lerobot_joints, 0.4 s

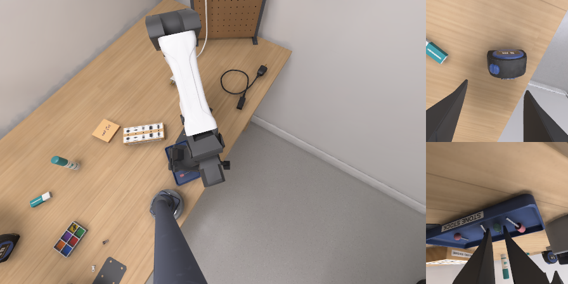R joints 132 -15 143 62 127 106, 9 -141 21, 54 30 -78, -50 87 -1, 17. L joints 1 25 76 79 90 1, 398 295 113, 0 1 -100, 1 100 1, 75. Camera -136 -51 619, 15 -33 -93, -91 -42 0
{"right_j1.pos": 132.3, "right_j2.pos": -14.8, "right_j3.pos": 143.4, "right_j4.pos": 61.6, "right_j5.pos": 127.2, "right_j6.pos": 105.9, "right_grip.pos": 23, "left_j1.pos": 1.1, "left_j2.pos": 24.7, "left_j3.pos": 76.1, "left_j4.pos": 79.2, "left_j5.pos": 90.5, "left_j6.pos": 0.6, "left_grip.pos": 100}

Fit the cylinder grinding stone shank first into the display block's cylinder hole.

{"right_j1.pos": 129.5, "right_j2.pos": -17.9, "right_j3.pos": 139.4, "right_j4.pos": 62.2, "right_j5.pos": 123.9, "right_j6.pos": 95.4, "right_grip.pos": 29, "left_j1.pos": 1.1, "left_j2.pos": 24.7, "left_j3.pos": 76.1, "left_j4.pos": 79.2, "left_j5.pos": 90.5, "left_j6.pos": 0.6, "left_grip.pos": 100}
